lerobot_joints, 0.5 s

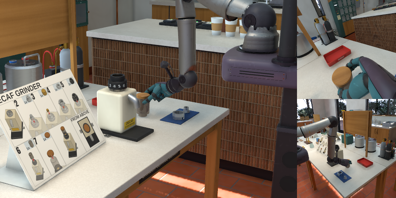R joints 23 76 4 111 -2 -66 59, 542 -127 75, 69 34 -64, 44 -90 -1, 51, tips 15 14 125, 23 81 125, 6 80 125, -10 43 56, -22 42 51. Torso joints 846. Base. Camera -216 1616 675, 37 -88 -30, -92 -39 1
{"j1.pos": 23.4, "j2.pos": 76.2, "j3.pos": 3.5, "j4.pos": 111.0, "j5.pos": -1.8, "j6.pos": -65.9, "j7.pos": 59.2, "grip.pos": 53, "thumb_x.pos": 15.0, "thumb_y.pos": 14.2, "thumb_z.pos": 124.6, "index_x.pos": 23.2, "index_y.pos": 80.8, "index_z.pos": 125.2, "middle_x.pos": 6.3, "middle_y.pos": 80.2, "middle_z.pos": 125.2, "ring_x.pos": -9.9, "ring_y.pos": 43.0, "ring_z.pos": 56.0, "little_x.pos": -21.8, "little_y.pos": 41.8, "little_z.pos": 50.6, "t1.pos": 845.7, "forward.pos": 0.0, "left.pos": 0.0, "turn_left.pos": 0.0}

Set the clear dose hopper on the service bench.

{"j1.pos": 23.5, "j2.pos": 76.6, "j3.pos": 3.3, "j4.pos": 110.6, "j5.pos": -2.6, "j6.pos": -65.8, "j7.pos": 59.3, "grip.pos": 70, "thumb_x.pos": 15.0, "thumb_y.pos": 3.2, "thumb_z.pos": 124.6, "index_x.pos": 23.6, "index_y.pos": 91.0, "index_z.pos": 125.3, "middle_x.pos": 6.3, "middle_y.pos": 90.2, "middle_z.pos": 125.4, "ring_x.pos": -9.9, "ring_y.pos": 42.1, "ring_z.pos": 57.5, "little_x.pos": -21.6, "little_y.pos": 40.8, "little_z.pos": 52.5, "t1.pos": 845.7, "forward.pos": -0.1, "left.pos": 0.0, "turn_left.pos": 0.0}
